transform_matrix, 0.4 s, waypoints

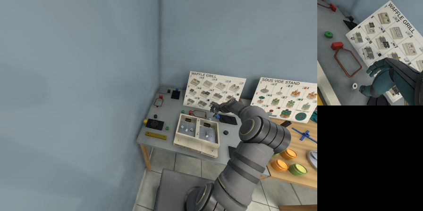R 613 -116 84, -1 0 -100, 99 14 -1, 35, tips 13 15 104, 20 63 105, 5 63 105. Base. Camera 20 175 694, 69 15 -71, 21 -98 0
matrix: -0.138 0.990 -0.008 0.613 0.990 0.138 0.005 -0.116 0.006 -0.008 -1.000 0.084; gripper: 0.035; thumb: 0.013 0.015 0.104; index: 0.020 0.063 0.105; middle: 0.005 0.063 0.105
base: 0.000 0.000 0.000

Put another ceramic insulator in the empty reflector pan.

matrix: -0.156 0.988 0.001 0.611 0.988 0.156 -0.005 -0.119 -0.005 0.000 -1.000 0.014; middle: 0.005 0.062 0.105
